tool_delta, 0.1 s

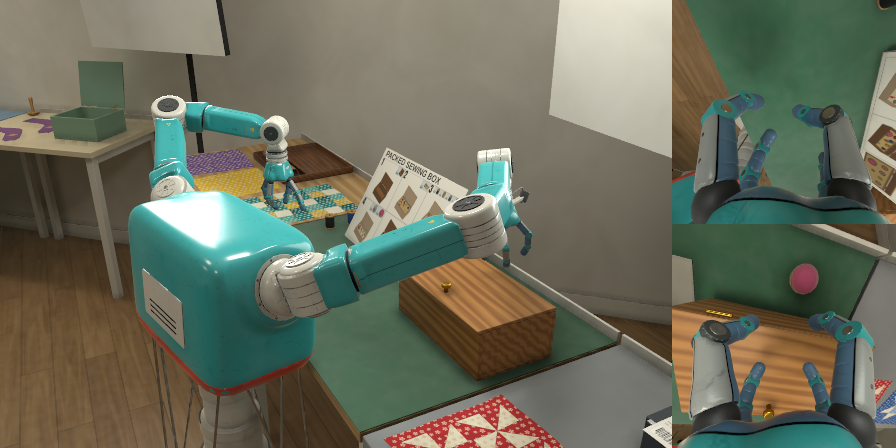R 361 648 1286, 16 99 -1, -12 1 -99, 72, tips 0 -43 123, 43 0 123, 0 43 123, -42 0 123. L -181 662 1675, 1 100 0, 52 -1 85, 29, tips 0 21 123, 37 0 123, 0 -21 123, -75 0 122. Base. Camera 825, -1 40 92, 100 3 0

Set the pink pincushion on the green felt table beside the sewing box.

R541495528504496523501t500500500i500500500m500501500r500500500 L500500500500500500501t500500500i501500500m500500500r500500500 B500500500
